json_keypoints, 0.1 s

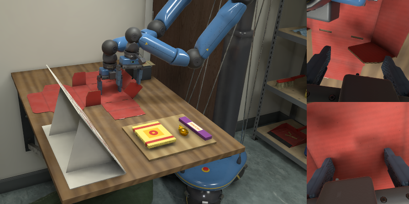R 634 -1 15, 0 0 -100, 100 2 0, 92. L 578 105 98, 9 0 -100, -100 -2 -9, 94. Base. Camera 1132 1492 738, -40 -80 -44, -90 42 5
{"right": {"points": [634.0, -0.6, 134.8, 578.4, -1.6, 14.7, 690.1, 0.3, 14.9]}, "left": {"points": [567.3, 105.1, 217.3, 521.4, 104.0, 92.6, 634.9, 106.8, 102.9]}, "base": [0.0, 0.0, 0.000]}

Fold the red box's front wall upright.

{"right": {"points": [632.1, -0.3, 120.6, 575.5, -1.4, 0.8, 687.5, 0.5, 0.3]}, "left": {"points": [594.4, 105.3, 213.8, 550.4, 104.1, 88.4, 663.7, 107.1, 100.5]}}
